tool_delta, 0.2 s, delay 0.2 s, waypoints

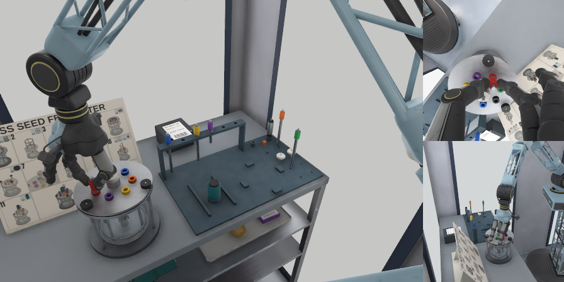R -291 470 507, -6 100 1, -94 -6 35, 11, tips 0 -19 175, 30 95 176, 0 16 178, -30 98 175. Camera 690, -1 58 82, 100 1 0

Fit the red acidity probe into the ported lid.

R500500500501500500504t500497500i500500500m500502500r500500500
